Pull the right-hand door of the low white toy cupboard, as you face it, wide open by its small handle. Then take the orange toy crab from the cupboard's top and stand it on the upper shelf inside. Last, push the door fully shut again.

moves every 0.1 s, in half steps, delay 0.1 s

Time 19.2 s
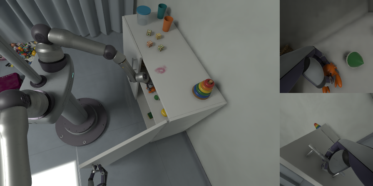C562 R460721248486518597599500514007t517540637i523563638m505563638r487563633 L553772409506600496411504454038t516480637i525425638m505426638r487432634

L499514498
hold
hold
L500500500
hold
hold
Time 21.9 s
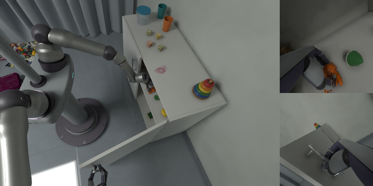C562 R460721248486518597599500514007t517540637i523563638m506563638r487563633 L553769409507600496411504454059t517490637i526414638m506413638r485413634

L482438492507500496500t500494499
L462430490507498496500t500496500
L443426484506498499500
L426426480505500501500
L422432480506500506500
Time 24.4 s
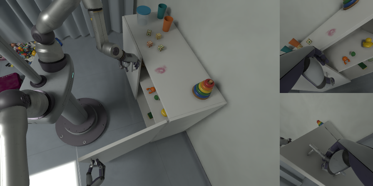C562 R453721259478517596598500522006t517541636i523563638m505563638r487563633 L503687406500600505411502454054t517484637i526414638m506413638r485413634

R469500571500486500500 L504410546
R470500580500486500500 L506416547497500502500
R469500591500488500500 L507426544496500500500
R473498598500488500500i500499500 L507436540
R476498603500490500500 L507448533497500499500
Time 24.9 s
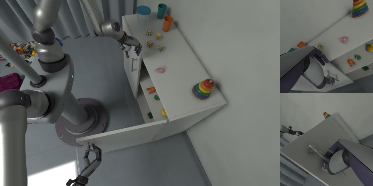C562 R445721280468517593595500533006t517540637i523563638m506563638r487563633 L504668417500600501411500454054t517484637i526414638m506413638r485413634

R480500601500492500500 L506462522
R485500603500494500500 L502480512
R492500603500496500500
R497500603i500501500
R502500605
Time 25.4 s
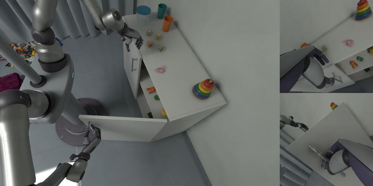C562 R442721312463516592593500537006t517540637i523562638m505563638r487563633 L504663420500600500411500454054t517484637i526414638m505413638r485413634

R507498604497502499500 L500500500
R512498606497504499500
R518500603500506500500
R522500603500508500500
R527500600500512500500
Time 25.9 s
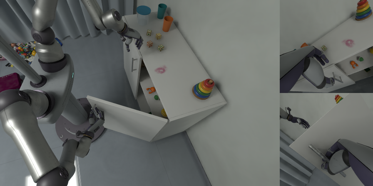C562 R446720338467517593594500533006t517540637i523562638m505563638r487563633 L504662420500600500411500454054t517484637i526414638m505413638r485413634

R532500597500514500500
R539502595498514501500
R542502593498516501500
R548500592500520500500
R552500587499522498500
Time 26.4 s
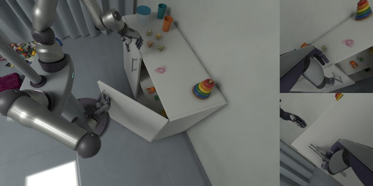C562 R458721367482517597598500518006t517540637i523562638m506563638r487563633 L504663420500600500411500454054t517484637i526414638m506413638r485413634

R559500586499524498500
R563502582500526500500
R567502581501528502500
R573500578500530500500
R576498572500532500500
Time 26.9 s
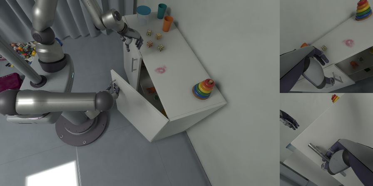C562 R474721387502518598600500497006t517540637i523562638m505563638r487563633 L504663420500600500411500454054t517484637i526414638m505413638r485413634

R578496568500534500500
R582496566502536499500
R582496559502536499500
R577498550500534500500
R572496542500534500500
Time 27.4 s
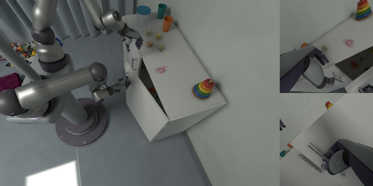C562 R495721404531518593595499468006t517540637i523563638m506563638r487563633 L504663420500600500411500454054t517484637i526414638m505413638r485413634

R564496535503530501500
R555496528503526501500
R547498522500522500500
R537500516500518500500r500499500
R531500510500516500500
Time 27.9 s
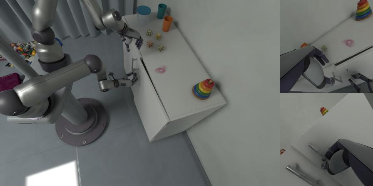C562 R511721411552517584585500447007t517540637i523563638m505563638r487566634 L504663420500600500411500454054t517484637i526414638m505413638r485413634

R526498508498514501500r500497499
R520500507499510503500r500496499
R516500504501508502500
R516498504500506500500r500499500
R515498505500506500500r500501500
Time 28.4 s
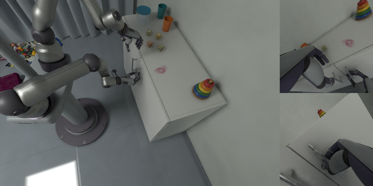C562 R516721412559518579580500440006t517540637i523561638m505563638r487562634 L504663420500600500411500454054t517484637i526414638m506413638r485413634

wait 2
R505498501
Ri500504501
R504498502t500497500i501508501m500503499r500503500
R501498502t500492500i501516501m500508499r499509500
R500498500t500486500i502518501m500513500r499512500
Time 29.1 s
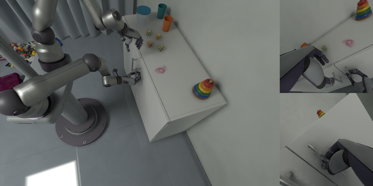C562 R516721413560518578579500439007t517539637i523560636m505564637r487565634 L504663420500600500411500454054t517484637i526414638m506413638r485413634

R499498498i502524501m500513500r499510500
R501496497i502525501m500512501r499507500
R502496496i502524502m500510501
R503496498i502522502m500508501
R503496498m500506501
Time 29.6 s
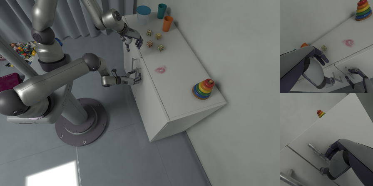C562 R514721412559518578580500440034t517526637i525575635m506578637r486578634 L504662420500600500411500454054t517484637i526414638m505413638r485413634

R504496495i502519503m500504502
R500492488
R493490479m500501501
R482488469i501513502m500497500
R472488459i501507501m500495499
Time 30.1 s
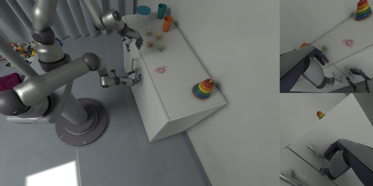C562 R512720409560518578579500439045t517525637i526590638m506583639r486578634 L504663420500600500411500454054t517484637i526414638m505413638r485413634

R461484448i499491500
R455482441i499485499
R456484443i499486499
R458486448
R466488457
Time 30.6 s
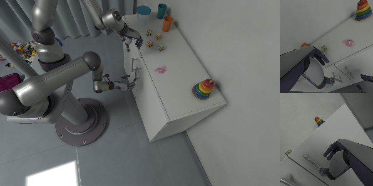C562 R501716394560518578580500439037t517525637i525579638m506578638r486578634 L504663420500600500411500454054t517484637i526414638m505413638r485413634

R475490468
R487494485
hold
hold
hold
